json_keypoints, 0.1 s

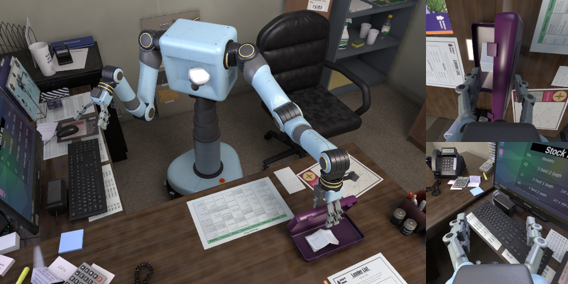R 564 -240 220, 87 0 -49, 0 -100 1, 104. L 549 693 109, 9 10 -99, -70 -70 -14, 66. Camera 1236 616 999, -67 -31 -68, -40 92 -2
{"right": {"points": [459.0, -239.6, 279.0, 563.6, -178.1, 219.7, 563.7, -302.1, 220.8]}, "left": {"points": [537.7, 681.8, 227.7, 519.0, 663.5, 103.0, 579.1, 723.4, 114.6]}}

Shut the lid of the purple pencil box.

{"right": {"points": [459.1, -239.5, 279.0, 563.7, -177.9, 219.7, 563.8, -301.9, 220.8]}, "left": {"points": [545.8, 691.1, 212.0, 520.1, 665.5, 87.6, 589.0, 733.9, 97.6]}}
